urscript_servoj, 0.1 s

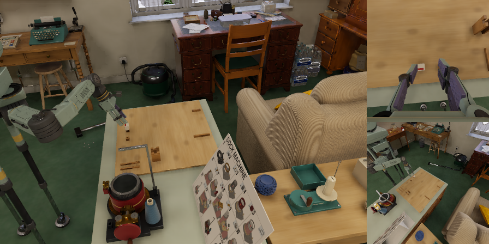R joints 58 101 -83 131 -103 84 82, 683 45 116, 44 -6 -90, -10 -100 1, 48. Torso joints 610. Base. Camera 835 -1188 942, 11 80 -59, 98 -17 -5
servoj([1.0048, 1.7661, -1.4505, 2.2947, -1.8029, 1.4689, 1.4227])
rq_move(153)
set_torso([0.610])
set_base([0.000, 0.000, 0.0000])

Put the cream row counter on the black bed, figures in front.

servoj([0.9694, 1.7412, -1.4898, 2.3020, -1.8628, 1.4286, 1.4093])
set_base([0.000, 0.000, -0.0001])
